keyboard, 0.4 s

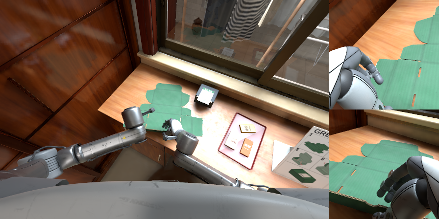R 0 762 335, -49 87 10, 16 -3 99, 26, tips 15 30 134, 25 72 135, 7 72 135, -11 73 131. L -143 725 371, 16 99 -3, 58 -12 -80, 26, tips 15 -21 122, 17 -80 123, 7 -47 81, -11 -44 72. Base. Head 2 58. Camera 815, 0 85 53, 100 0 0

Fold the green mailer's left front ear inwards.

R> a1 f1 s1 x16 thumb 1 5 0 index 0 -6 0 middle 0 -6 0 ring 0 -6 0 L> a28 f15 s22 k1 q7 l2 x1
